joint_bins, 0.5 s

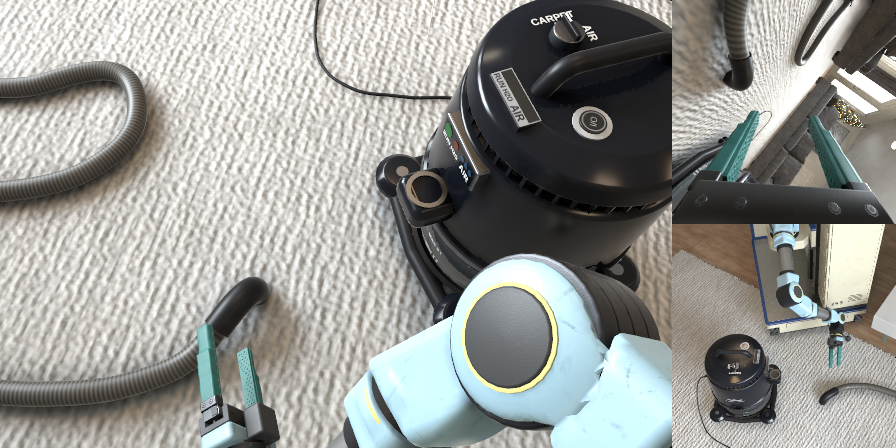R joints 10 108 41 93 6 -95 23, 726 11 190, 90 -26 -34, 42 38 82, 64. Torso joints 268. Camera 527 9 896, 35 -25 -90, -51 -86 4

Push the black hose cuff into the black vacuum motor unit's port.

128 127 128 129 128 128 128 204 90
